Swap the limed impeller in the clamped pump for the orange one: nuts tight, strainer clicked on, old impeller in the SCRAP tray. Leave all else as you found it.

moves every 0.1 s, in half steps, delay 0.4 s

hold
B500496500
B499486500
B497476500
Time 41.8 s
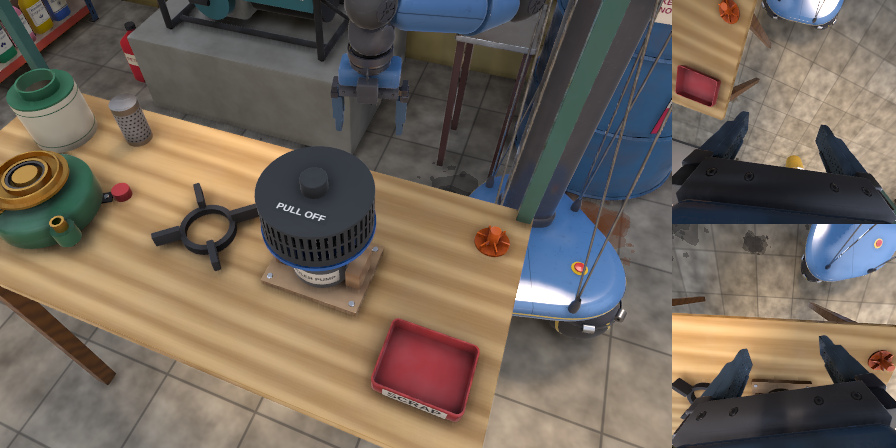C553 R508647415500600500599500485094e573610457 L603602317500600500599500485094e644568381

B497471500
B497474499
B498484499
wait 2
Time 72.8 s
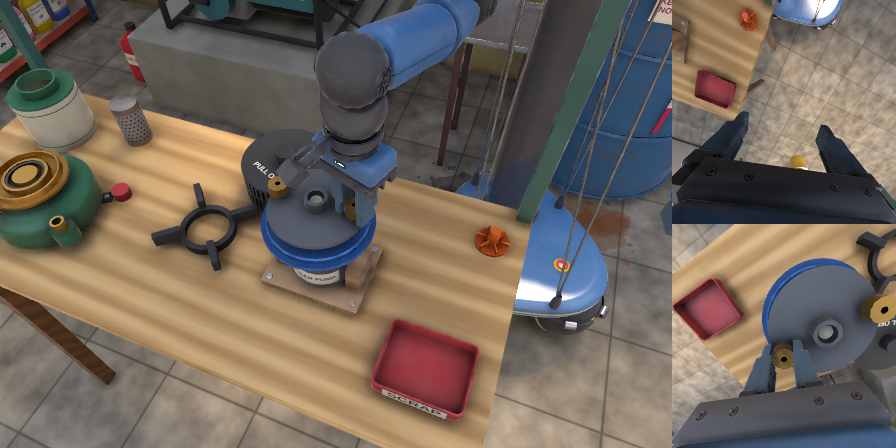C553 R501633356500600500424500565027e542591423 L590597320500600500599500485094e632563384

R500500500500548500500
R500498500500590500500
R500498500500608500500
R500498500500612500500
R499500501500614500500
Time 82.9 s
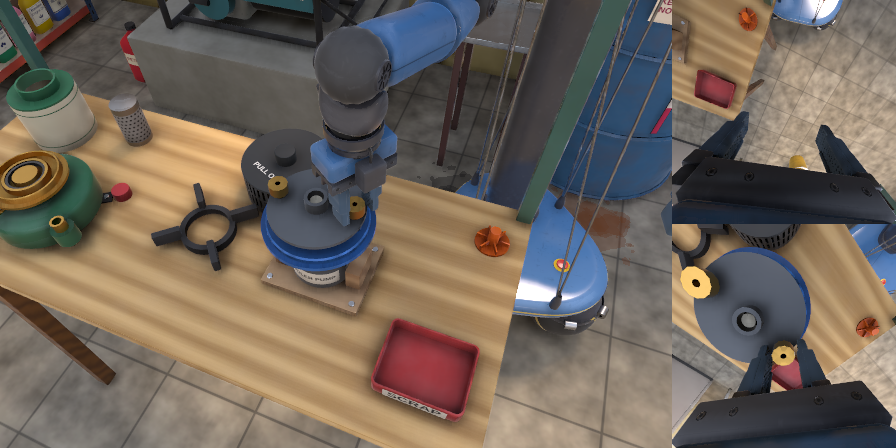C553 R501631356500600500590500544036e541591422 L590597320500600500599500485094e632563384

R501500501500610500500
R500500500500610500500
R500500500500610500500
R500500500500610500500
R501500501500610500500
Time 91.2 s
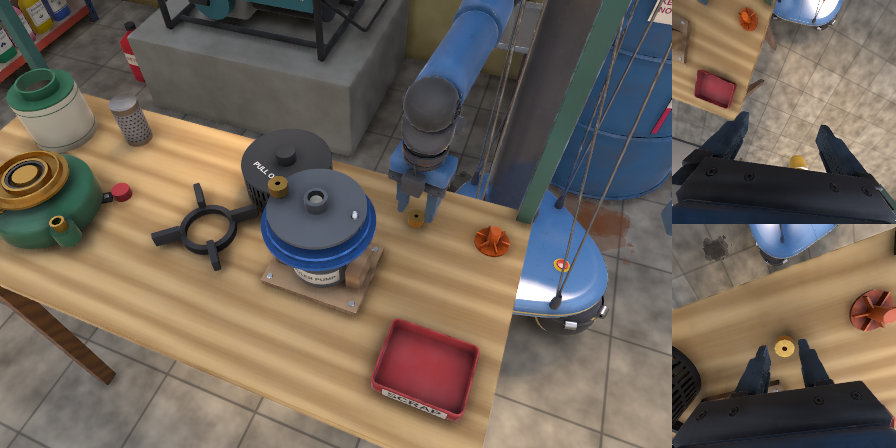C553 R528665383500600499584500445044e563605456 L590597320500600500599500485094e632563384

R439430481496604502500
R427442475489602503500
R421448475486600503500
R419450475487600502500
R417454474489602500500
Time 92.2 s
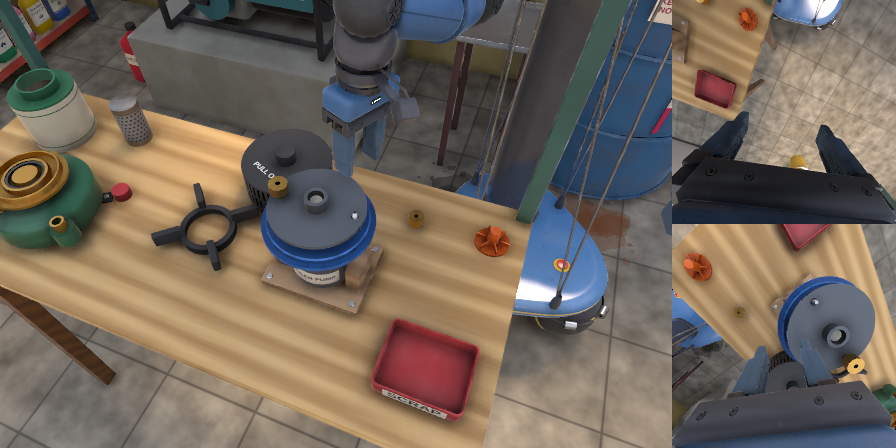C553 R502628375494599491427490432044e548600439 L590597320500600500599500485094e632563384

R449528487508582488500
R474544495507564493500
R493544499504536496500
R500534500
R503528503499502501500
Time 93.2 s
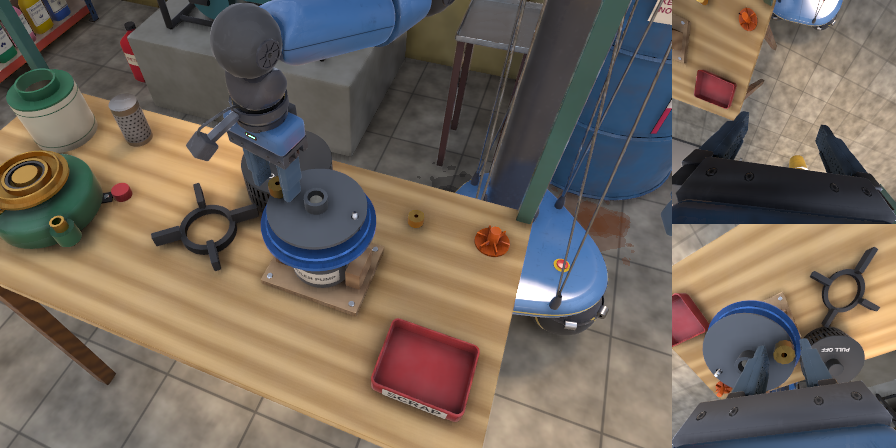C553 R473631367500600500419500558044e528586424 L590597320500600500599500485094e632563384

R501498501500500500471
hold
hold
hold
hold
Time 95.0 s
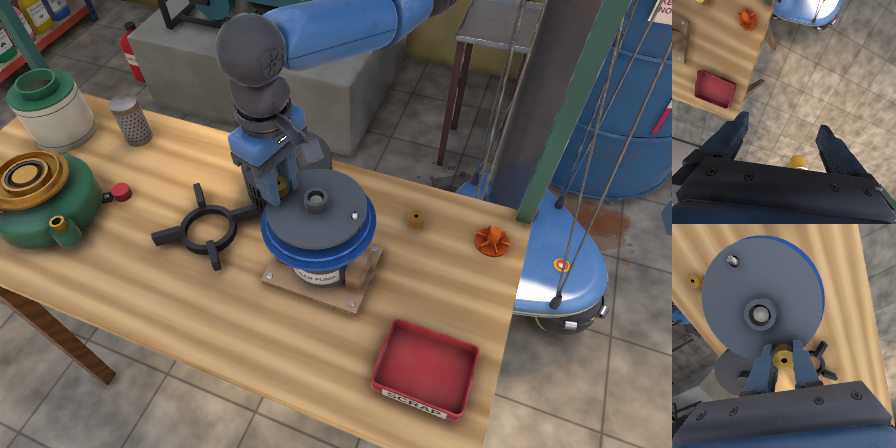C553 R474633367500600500447500415026e529587424 L590597320500600500599500485094e632563384

R500498500500386500500
R500498500500386500500
R499498499500388500500
R499498499500388500500
R499498499500386500500
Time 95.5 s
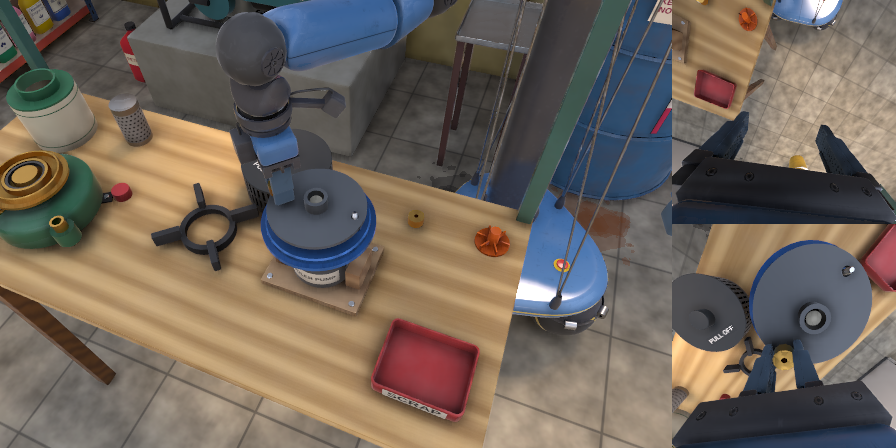C553 R474633368500600500549500413026e529587425 L590597320500600500599500485094e632563384

R499498499500386500500
R499498499500388500500
R499498499500388500500
R499498499500386500500
R500498497500386500500
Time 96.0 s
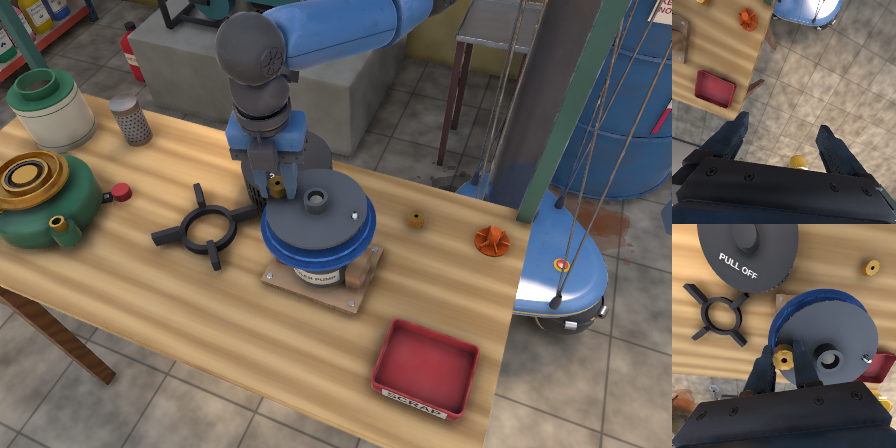C553 R473633368500600500600500501026e528587425 L590597320500600500599500485094e632563384

R501498499500388500500
R501498499500388500500
R501498499500386500500
R501498499500386500500
R501498499500394500510
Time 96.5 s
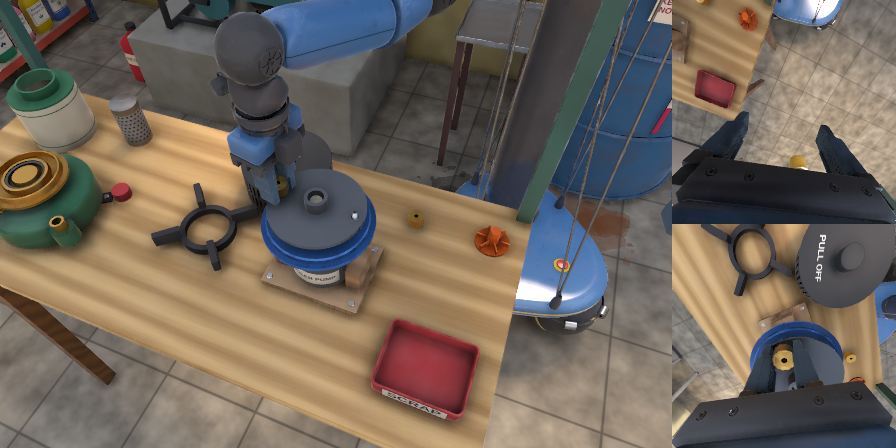C553 R473633368500600500556500583026e528586424 L590597320500600500599500485094e632563384

R501498499500434500500
hold
R501498501
R501498501500508500500
R500500503500548500500
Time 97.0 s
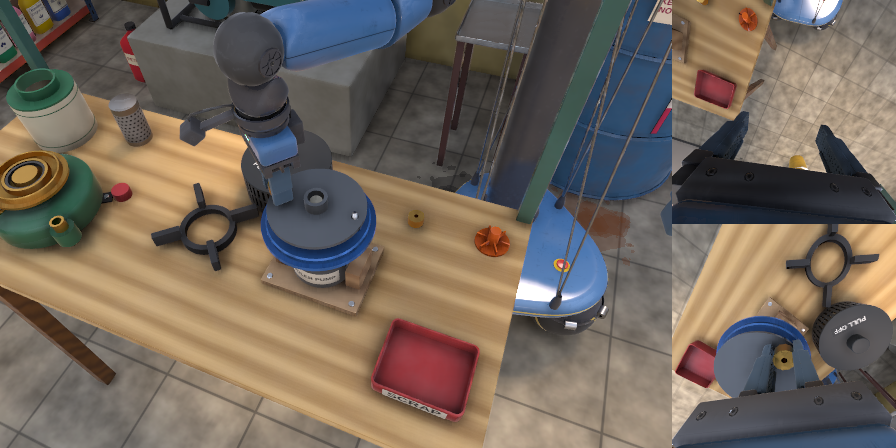C553 R473633367500600500447500585026e528586424 L590597320500600500599500485094e632563384

R500500503500590500500
R500500500500608500500
R500500500500612500500
R501500501500612500500
R501498501500612500500
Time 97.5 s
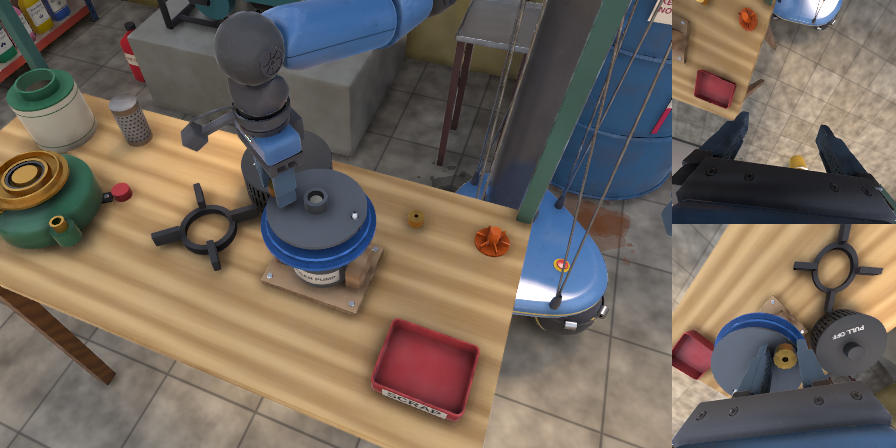C553 R473633367500600500452500588036e528586424 L590597320500600500599500485094e632563384

R500498500500614500500
R500498500500614500500
R501500501500612500500
R501500501500612500500
R500500500500614500500
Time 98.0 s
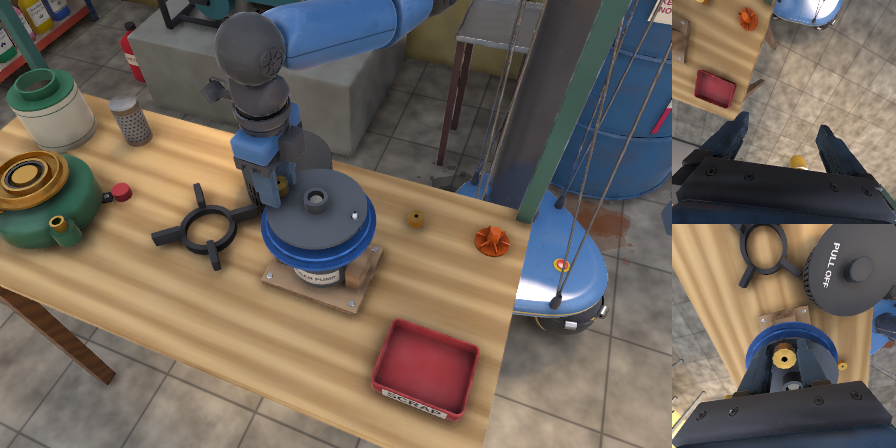C553 R473633367500600500552500586036e528587424 L590597320500600500599500485094e632563384

R500498500500614500500
R501498501500612500500
R501500501500612500500
R501500501500614500500
R500500500500614500500
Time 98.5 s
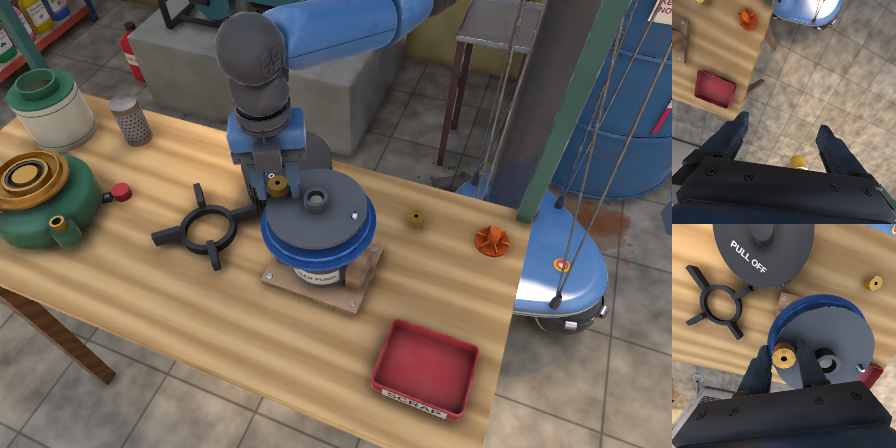C553 R473633367500600500600500495036e528586424 L590597320500600500599500485094e632563384

R500498500500612500500
R500498500500612500500
R501500501500612500500
R501500501500614500500
R501498501499614501500
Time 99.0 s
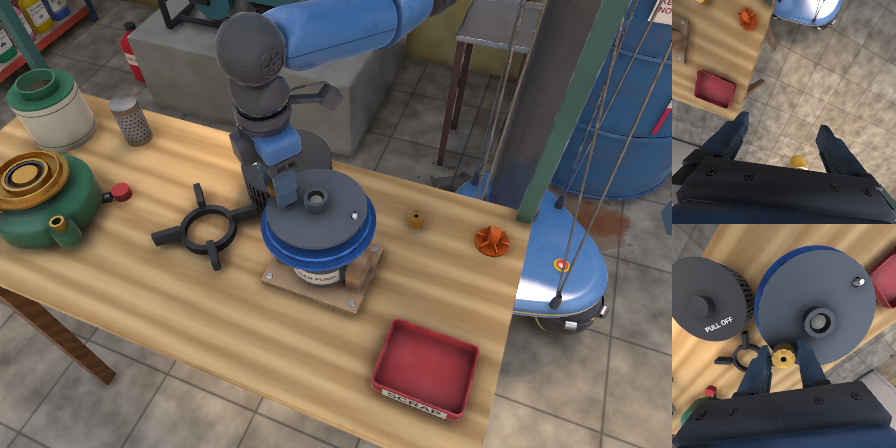C553 R474633367500600500553500415036e528586424 L590597320500600500599500485094e632563384

R500498500499612501500
R500500500500612500500
R499500501500614500500
R500500503500612500500
R501500501500612500500
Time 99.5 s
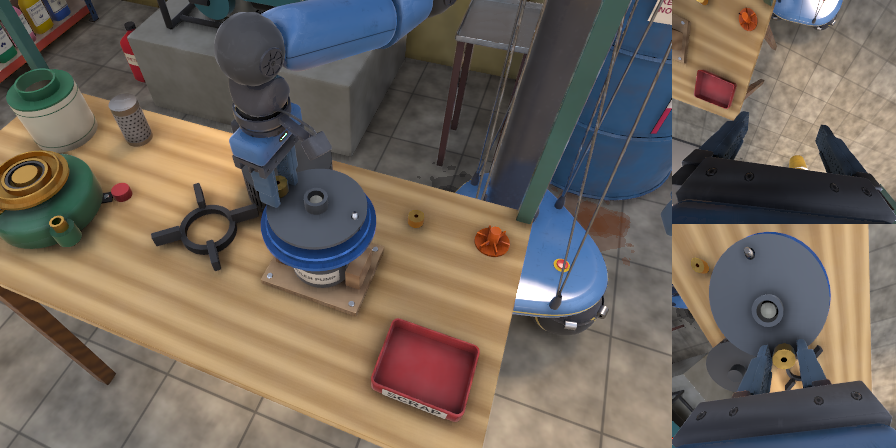C553 R474633367500600500442500419036e528587424 L590597320500600500599500485094e632563384

R500498500500614500500
R500498500500604500463
R501498501500564500500
R501500501500524500500
hold
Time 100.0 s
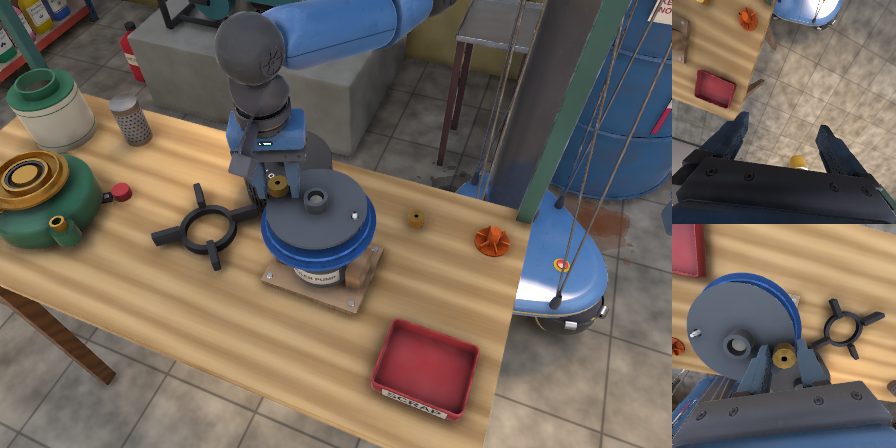C553 R474633368500600500401500511036e528587424 L590597320500600500599500485094e632563384

hold
hold
hold
hold
R500500500500452500500
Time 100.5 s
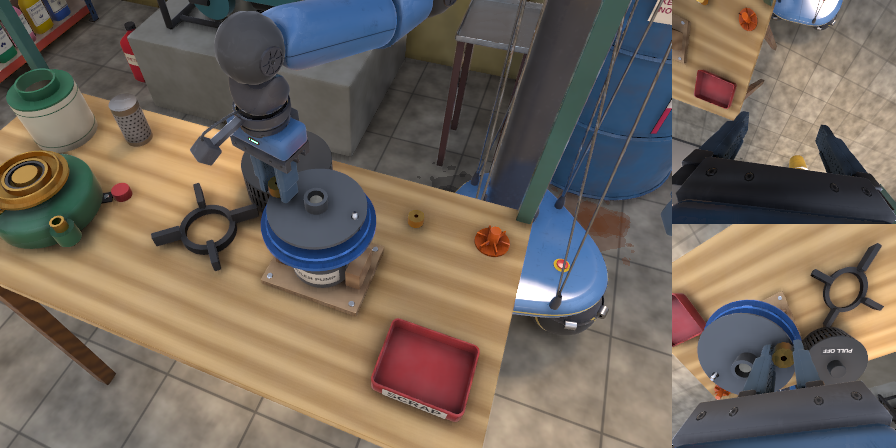C553 R474633368500600500419500558028e528587424 L590597320500600500599500485094e632563384

R500498500500404500500
R500498500500388500500
R500498500500388500500
R503498500500388500500
R503498500500386500500
R503498500500386500500
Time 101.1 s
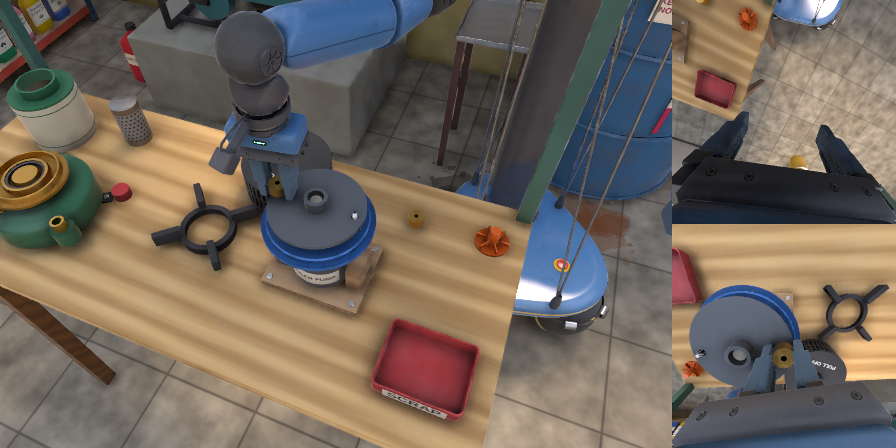C553 R473633368500600500401500516027e528587424 L590597320500600500599500485094e632563384

R503498500500388500500
R503498500500388500500
R503498500500386500500
R503498500500386500500
R503498500500386500500
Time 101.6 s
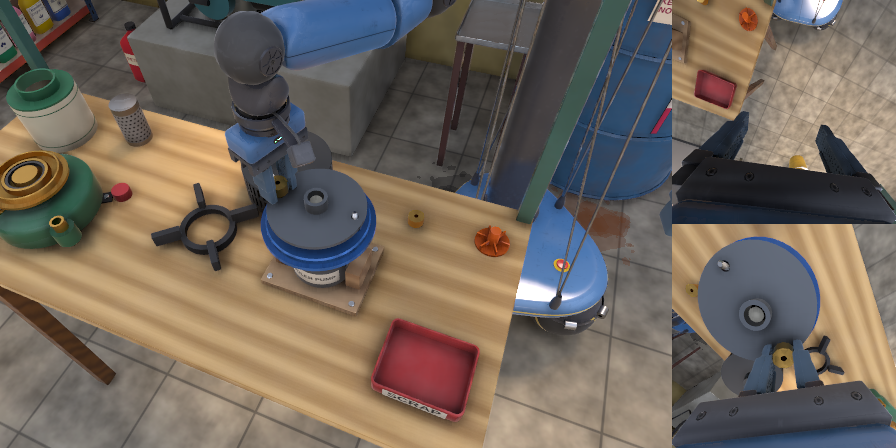C553 R473633368500600500438500421027e528587424 L590597320500600500599500485094e632563384

R503498500500388500500
R503498500500388500500
R504498501500386500500
R504498501500386500500
R504498501500388500500
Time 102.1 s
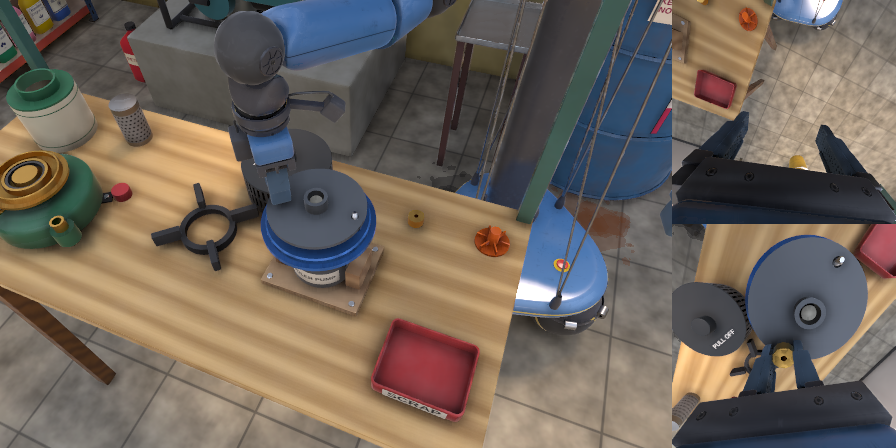C553 R473633367500600500539500408027e528587424 L590597320500600500599500485094e632563384

R504498501500388500500
R503498503500386500500
R503498503500386500500
R503498503500388500500
R501498501500388500500
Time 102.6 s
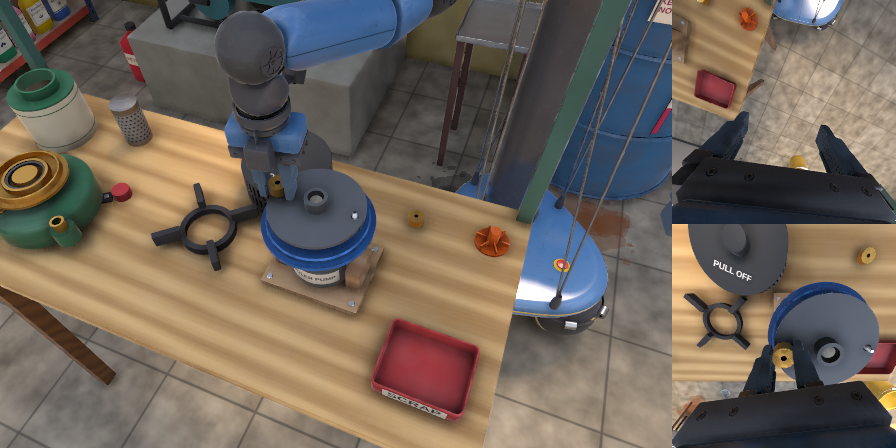C553 R473633367500600500599500490027e529587424 L590597320500600500599500485094e632563384

R501498501500386500500
R501498501500386500500
R501498501500388500500
R501498501500388500500
R501498501500386500500
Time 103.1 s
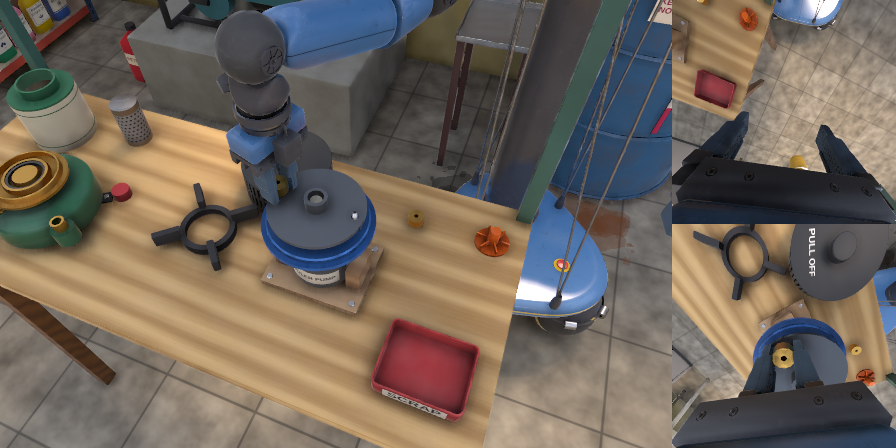C553 R474633367500600500556500583027e529587424 L590597320500600500599500485094e632563384

R501498501500394500510
R501498501500436500509
R501498501500478500500
hold
hold
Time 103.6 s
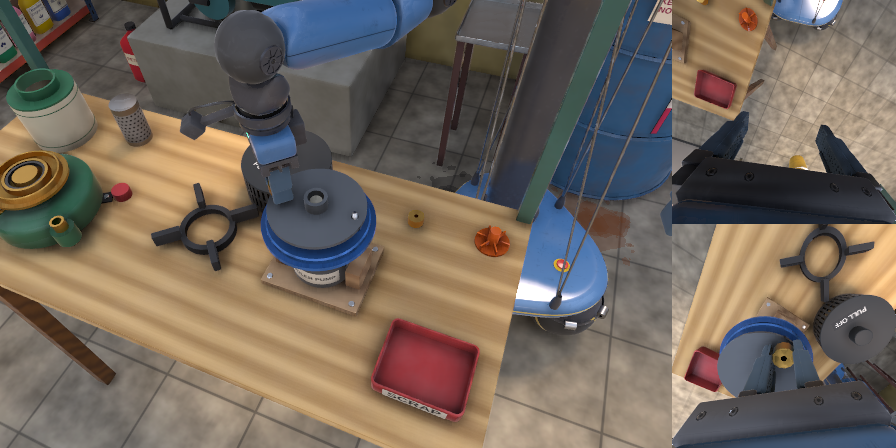C553 R474633368500600500455500589027e529587424 L590597320500600500599500485094e632563384

hold
R500500500500508500500
R500500500500548500500
R500500500500590500500
R500500500500608500500
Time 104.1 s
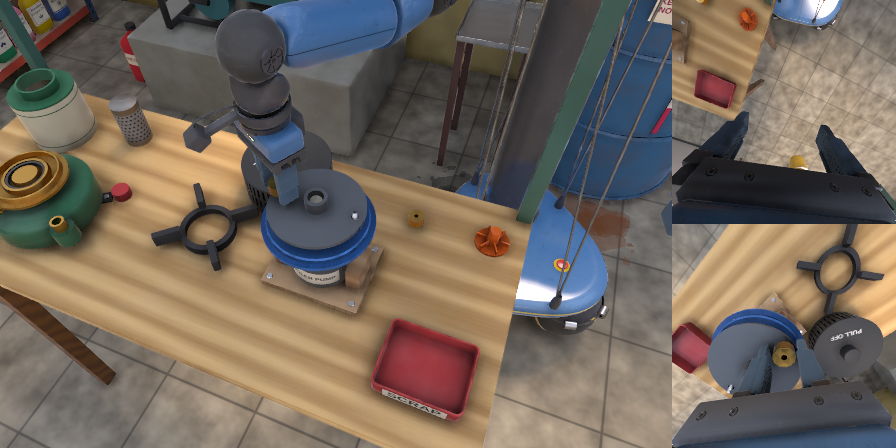C553 R474632368500600500439500579036e529587424 L590597320500600500599500485094e632563384

R500500500500612500500
R500498500500612500500
R500498500500612500500
R501500501500614500500
R501500501500614500500
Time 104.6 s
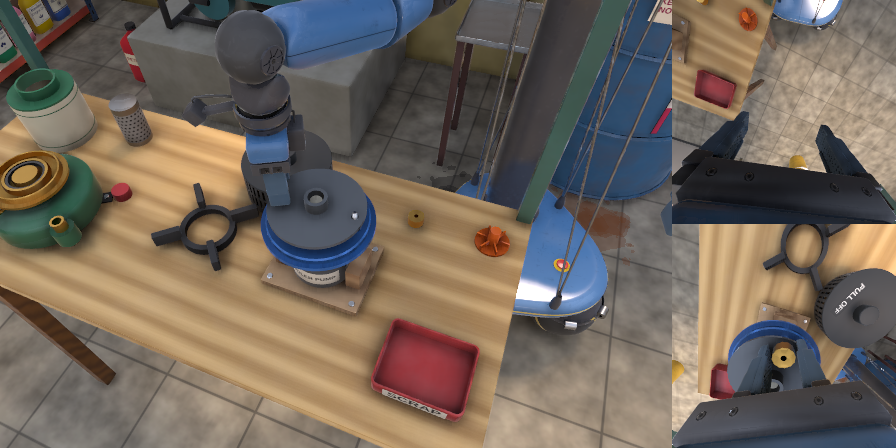C553 R474633368500600500491500600036e529587424 L590597320500600500599500485094e632563384

R500500500500612500500
R500498500500612500500
R500498500501612499500
R500500500501612499500
R499500501500614500500
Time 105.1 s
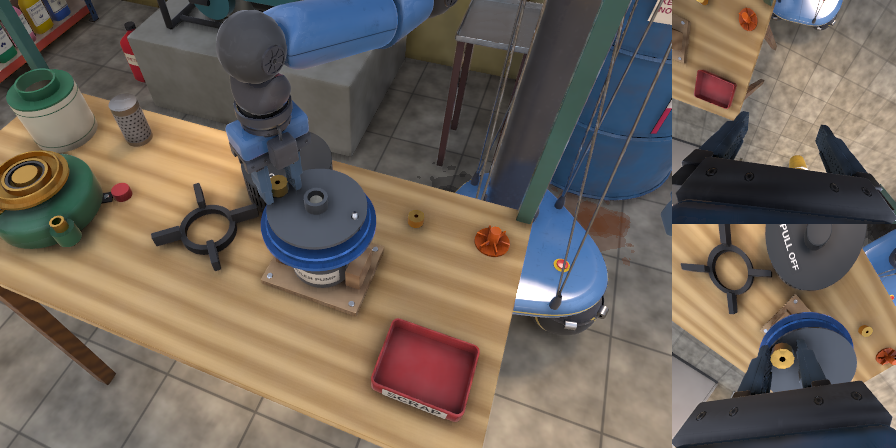C553 R474633368500600500588500547036e529587425 L590597320500600500599500485094e632563384

R500500503500614500500
R501500501500612500500
R501498501500612500500
R500498500500612500500
R500500500500614500500
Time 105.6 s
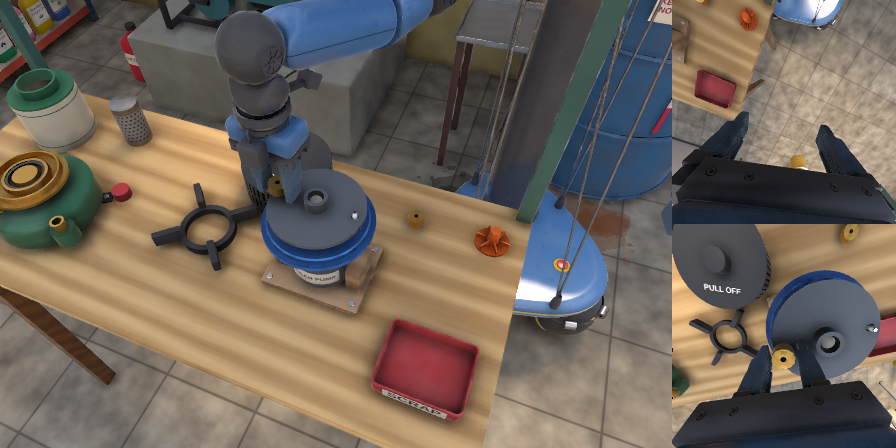C553 R474633368500600500583500445036e528587424 L590597320500600500599500485094e632563384

R500500500500614500500
R501500501500612500500
R500500500500612500500
R500500500500612500500
R500498500500612500500
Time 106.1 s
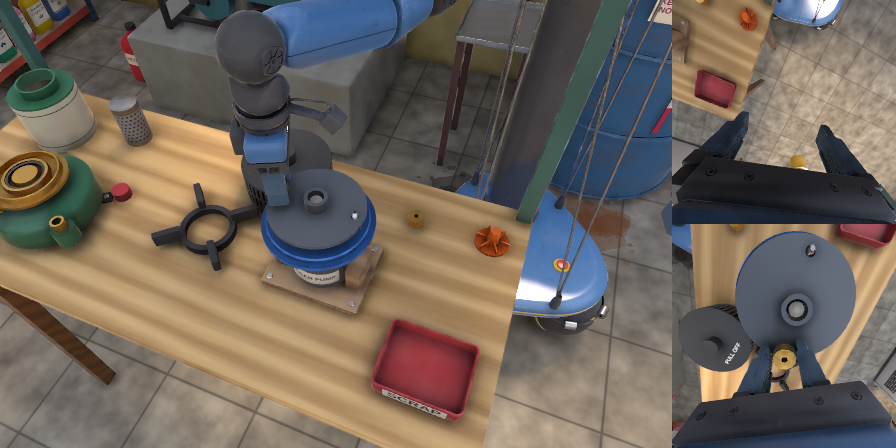C553 R474633368500600500503500400036e528587424 L590597320500600500599500485094e632563384

R501498501500614500500
R501500501500614500500
R500500500500612500500
R500500500500612500500
R500498500500604500464
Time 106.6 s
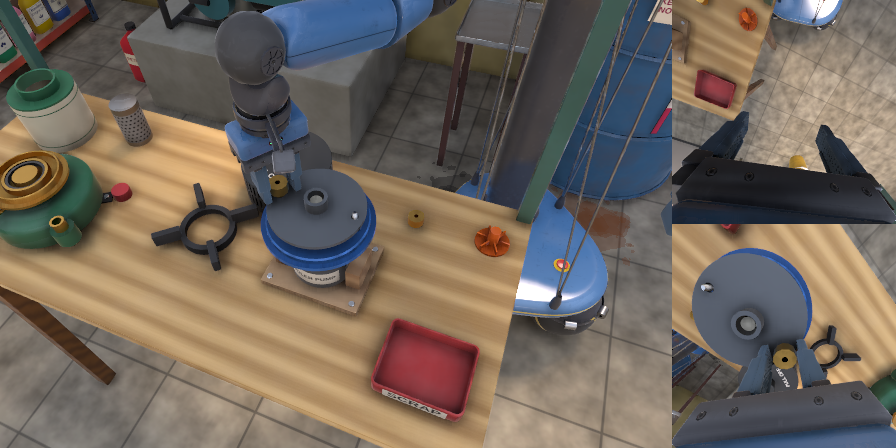C553 R474633368500600500414500449036e528587424 L590597320500600500599500485094e632563384

R501500501500566500500
R500500500500524500500
hold
R500498500
hold
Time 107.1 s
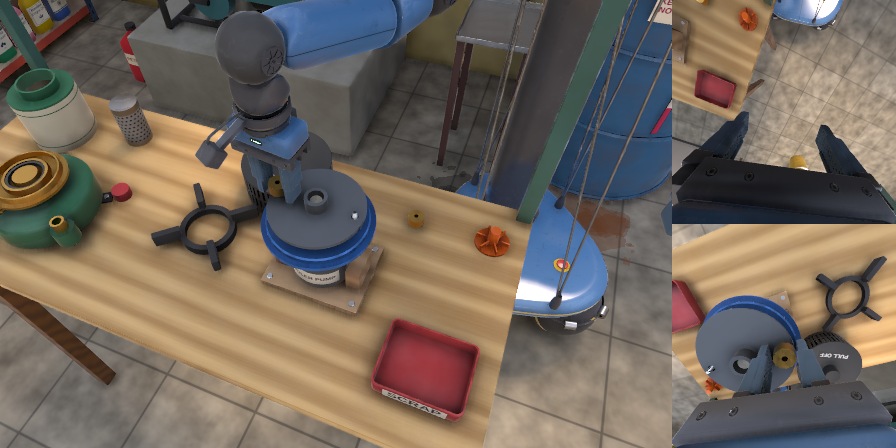C553 R474633368500600500416500554036e529587424 L590597320500600500599500485094e632563384

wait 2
R501498501500452500500
R501498501500404500500
R501498501500388500500
R501498501500388500500
R503498500500388500500
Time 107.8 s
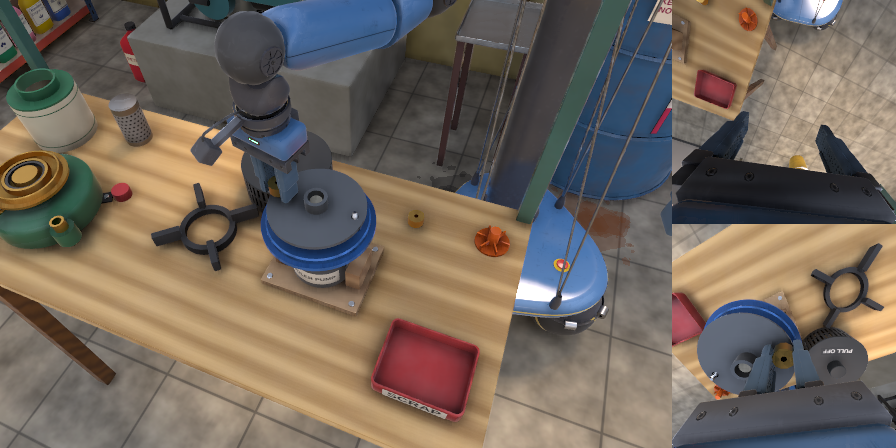C553 R474633368500600500419500558027e528587425 L590597320500600500599500485094e632563384

R503498500500388500500
R503498500500388500500
R503498500500386500500
R503498500500386500500
R503498500500386500500
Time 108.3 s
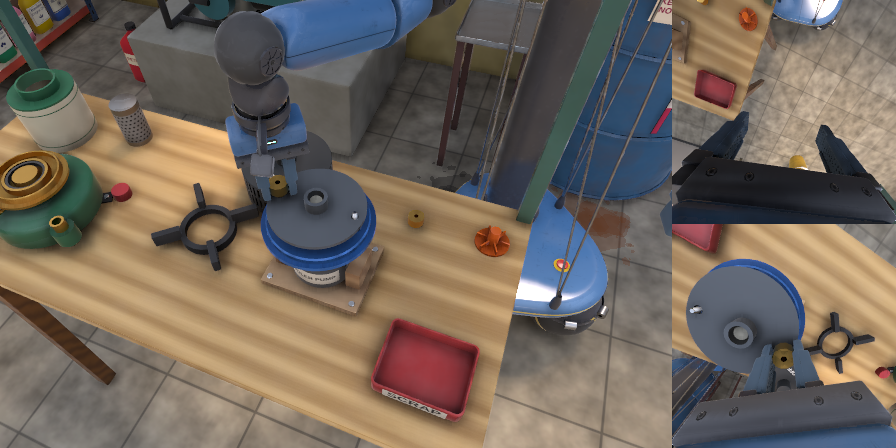C553 R473633368500600500407500464027e528587424 L590597320500600500599500485094e632563384

R504498501500388500500
R504498501500388500500
R504498501500386500500
R504498501500386500500
R504498501500388500500
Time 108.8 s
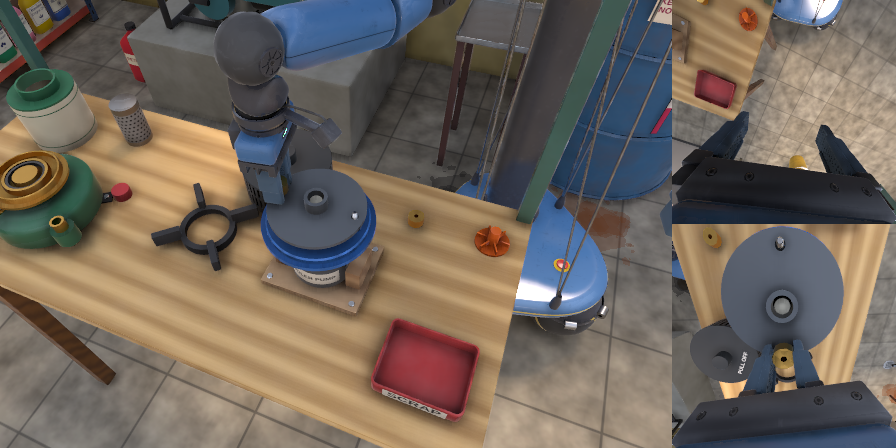C553 R473633368500600500487500401027e528587424 L590597320500600500599500485094e632563384

R504498501500388500500
R504498501501386499500
R504498501501386499500
R503498503500388500500
R503498503500388500500
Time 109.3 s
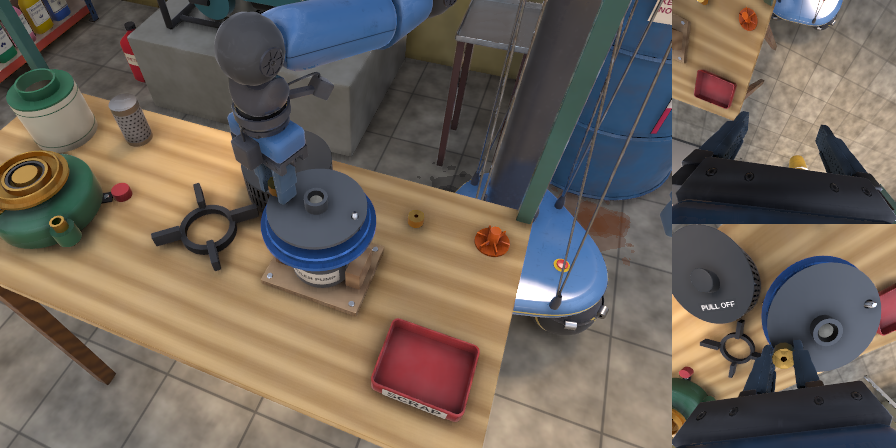C553 R473633367499600500574500433027e529587424 L590597320500600500599500485094e632563384

R503498503501386499500
R503498503500386500500
R503498503500388500500
R503498503501388499500
R503498503500386500500
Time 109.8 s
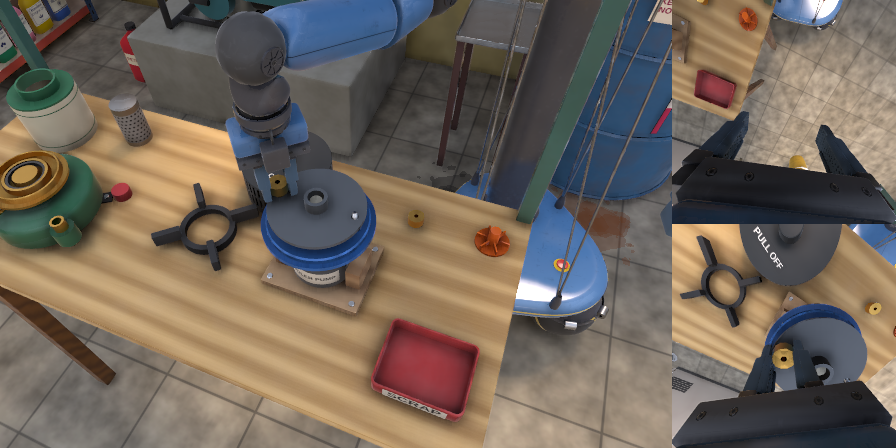C553 R474633367500600500591500542027e529587424 L590597320500600500599500485094e632563384

R503498503500386500500
R501498501500388500500
R501498501500396500510
R501498501500434500509
hold
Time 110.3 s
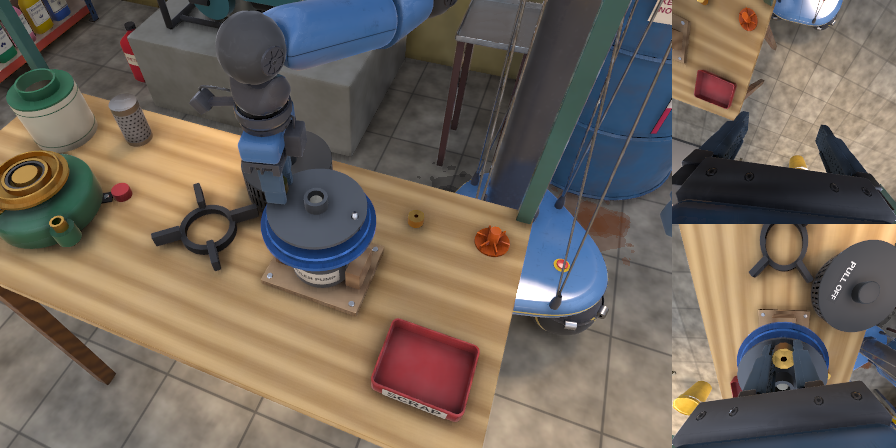C553 R474633367500600500517500599027e529587425 L590597320500600500599500485094e632563384

hold
R501498501500500500500
hold
R500498500500508500500
R500498500500546500500
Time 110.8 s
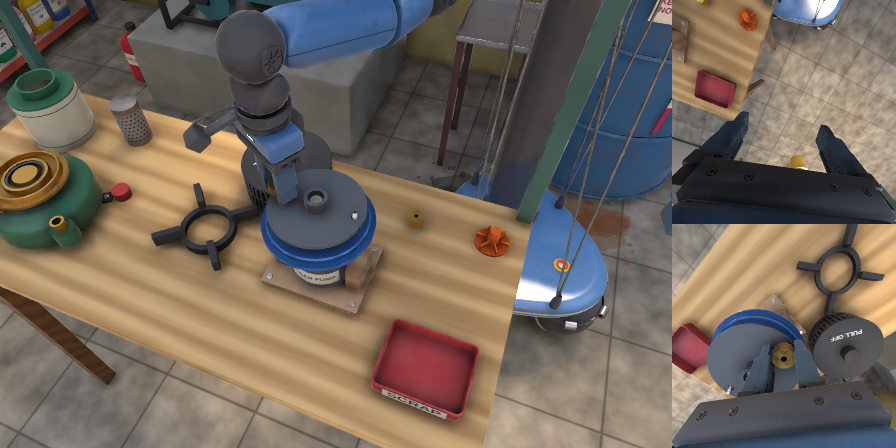C553 R474633368500600500439500579036e529587425 L590597320500600500599500485094e632563384

R500498500500588500500
R500500500500606500500
R500500500500610500500
R500498500500610500500
R500498500500610500500
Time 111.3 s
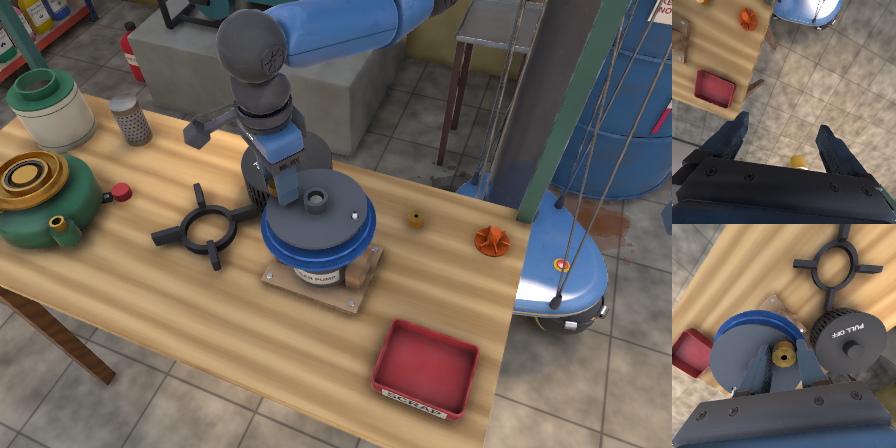C553 R474633368500600500445500583036e529587425 L590597320500600500599500485094e632563384

R500498500500610500500
R500500500500610500500
R501500501501610499500
R501498501501610499500
R499498501500612500500
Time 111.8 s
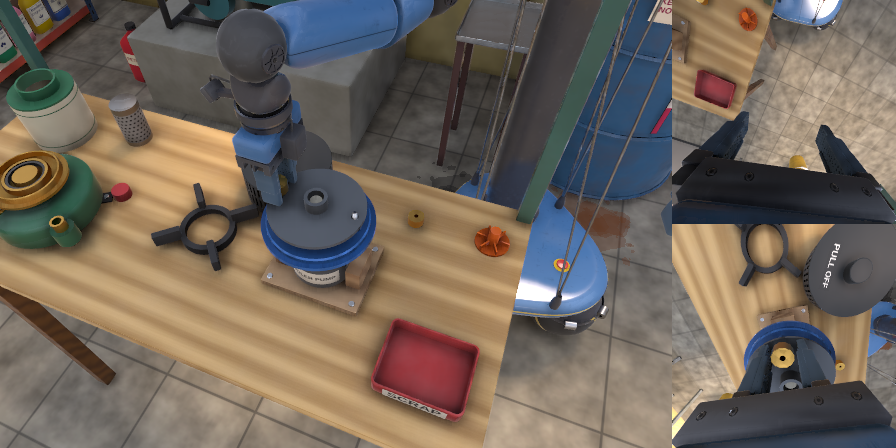C553 R474632368500600500549500587036e529587425 L590597320500600500599500485094e632563384

R499500501500612500500
R501500501500610500500
R500498500500610500500
R500498500500610500500
R500498500500610500500
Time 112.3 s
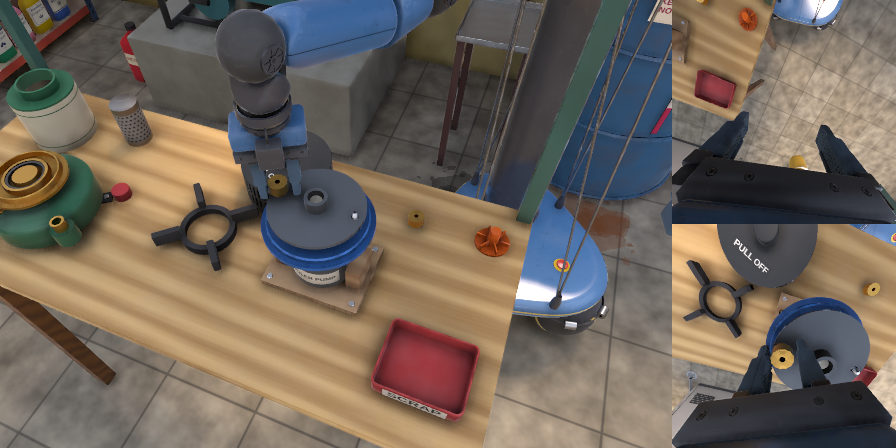C553 R474632368500600500600500501036e529587424 L590597320500600500599500485094e632563384

R501500501500610500500
R501500501500610500500
R500498500500610500500
R500498500500610500500
R500500500500610500500
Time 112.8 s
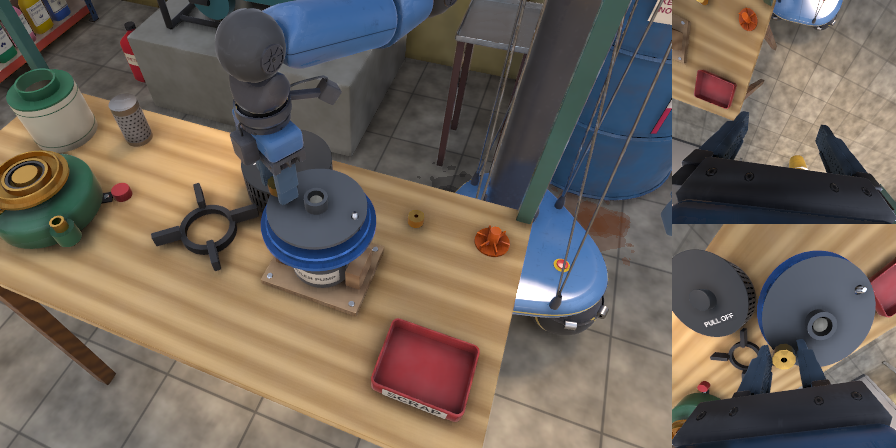C553 R474632368500600500551500414036e529587424 L590597320500600500599500485094e632563384

R500500500500610500500
R500498500500610500500
R501498501500602500464
R501498501500564500500
R500500500500524500500
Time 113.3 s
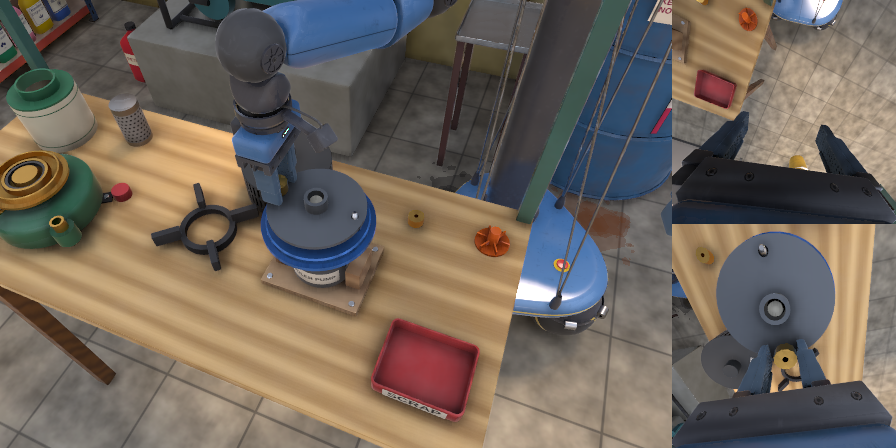C553 R474632368500600500451500413036e529587425 L590597320500600500599500485094e632563384

R500500500
hold
hold
hold
hold
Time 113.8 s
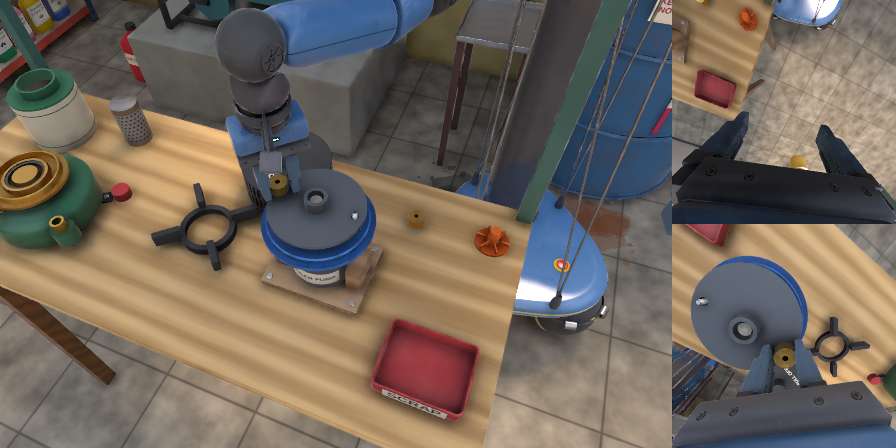C553 R473632367500600500406500465027e528587424 L590597320500600500599500485094e632563384

R504500501500452500500
R504498501500406500500
R504498501500390500500
R504498501500388500500
R504496501500386500500
R504496501500386500500
R504496501500388500500
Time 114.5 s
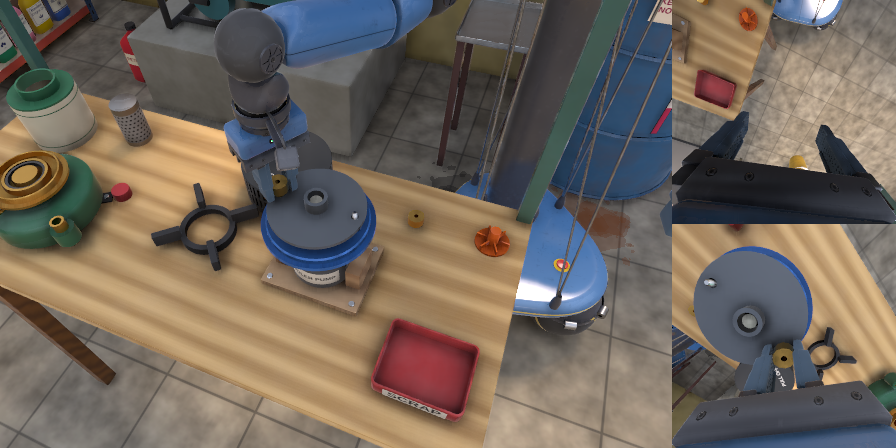C553 R473632367500600500417500445027e529587424 L590597320500600500599500485094e632563384

R504496501500388500500
R504494501500386500500
R504494501500386500500
R504494501500388500500
R504494501500388500500
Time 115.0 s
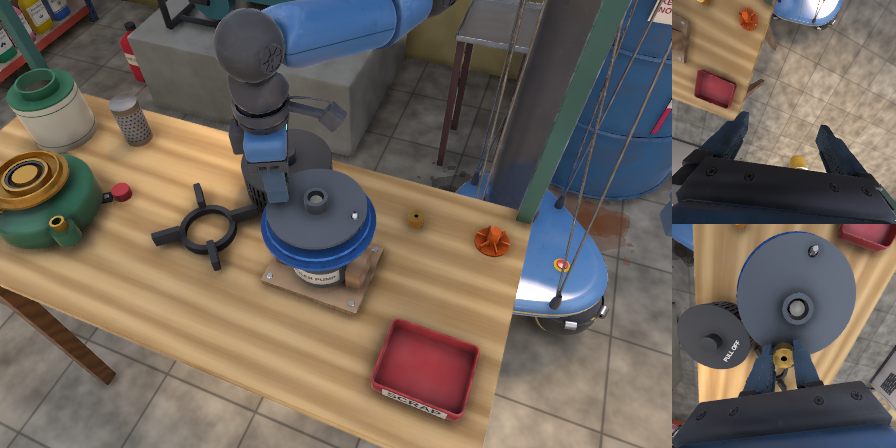C553 R473632367500600500516500401027e529587424 L590597320500600500599500485094e632563384

R504492501500388500500
R504492501500388500500
R504492501500386500500
R504492501500386500500
R503490503500388500500
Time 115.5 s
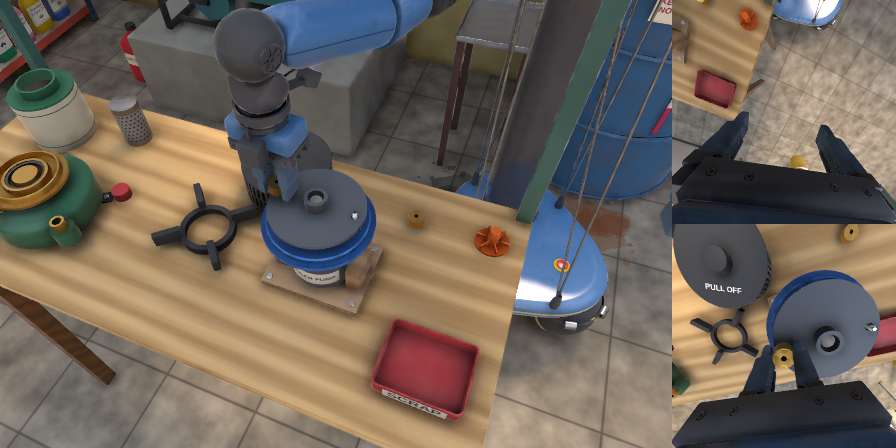C553 R473632367500600500593500464027e529587424 L590597320500600500599500485094e632563384

R503490503500388500500
R504490501500386500500
R504492501500388500500
R503496503500390500500
R501498501501390499500
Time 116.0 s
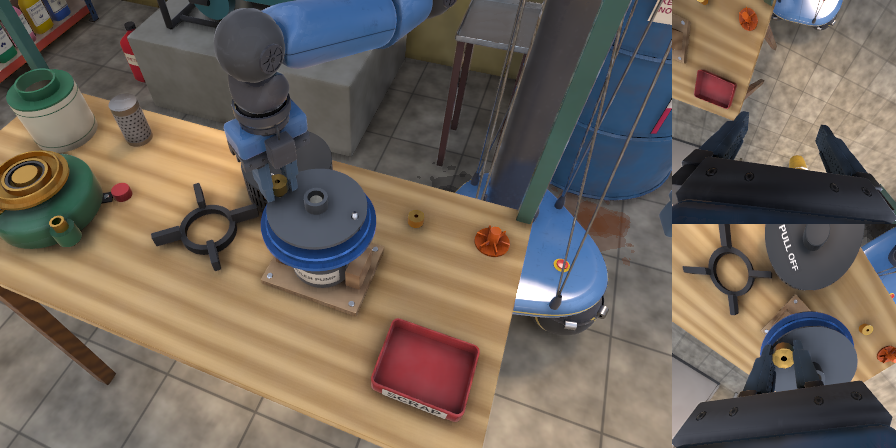C553 R473632367500600500578500563027e529587424 L590597320500600500599500485094e632563384

R501498501501390499500
R503498500500396500500
R501498501500436500500
R501500501500478500500
hold
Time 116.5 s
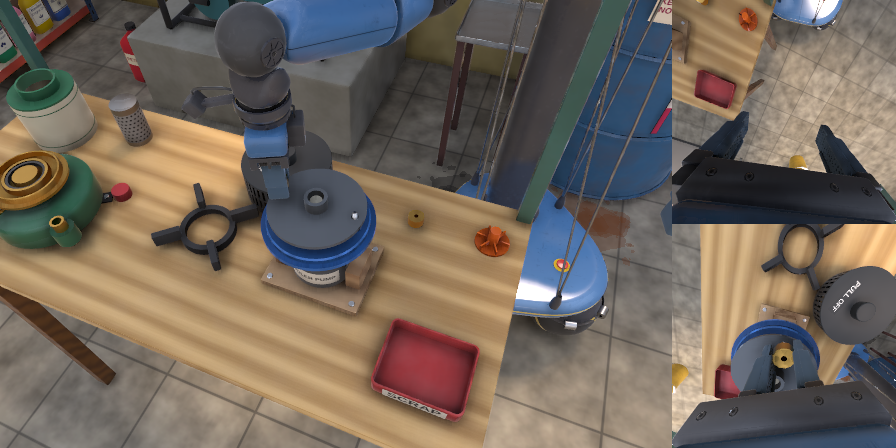C553 R474631368500600500484500599027e529586424 L590597320500600500599500485094e632563384

hold
R500496500
R503492503500506500500
R522490518500530500500
R543492536500560500500
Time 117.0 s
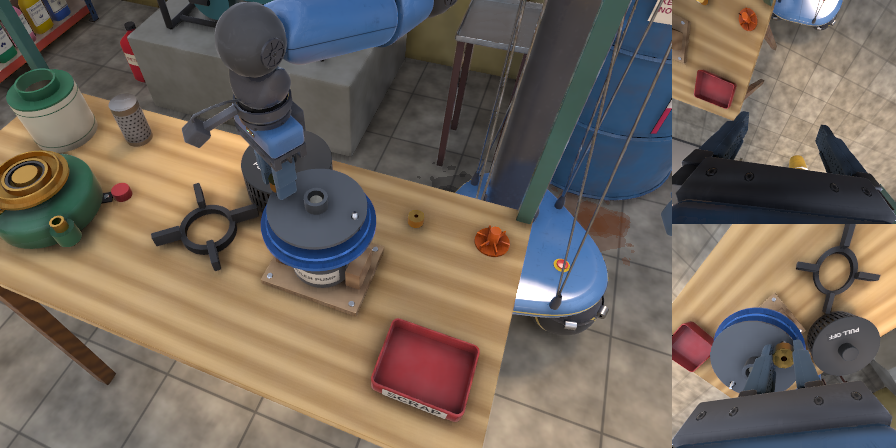C553 R474630368500600500439500579027e529587424 L590597320500600500599500485094e632563384

R561498552496584502500
R572502560492598503500
R577508561490604502500
R574512562492606500500
R572526560496606496500
